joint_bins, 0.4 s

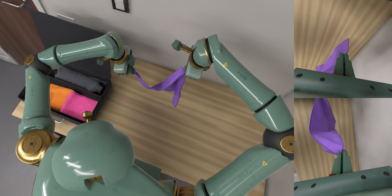R joints 135 32 -105 94 -94 90 -62, 520 -108 1208, 28 19 -94, 95 7 30, 3. L joints 95 40 -74 106 121 -103 20, 502 120 1085, 19 -28 -94, 96 23 13, 2. Torso joints 329. Base. Camera 76 -100 1838, 39 13 -91, 36 -93 2

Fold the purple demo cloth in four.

123 136 121 136 123 128 132 0 149 111 111 114 145 98 133 0 128 128 128 128
